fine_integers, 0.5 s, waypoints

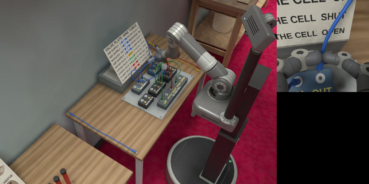R 703 -217 947, 74 -10 -66, -13 -99 0, 0, tips 0 -13 159, 30 94 176, 0 9 162, -30 95 176. Base. Camera -164 1181 2344, 39 -55 -74, -81 -58 0
70268,-21717,94710,28081,-1897,12712,0,0,-1257,15902,3034,9413,17612,0,853,16226,-3034,9502,17623,0,0,0

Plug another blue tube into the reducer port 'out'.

69027,-21869,92455,28061,-1886,12722,28,0,44,15050,3034,9464,17600,0,-1298,14726,-3034,9541,17598,-3,0,-1
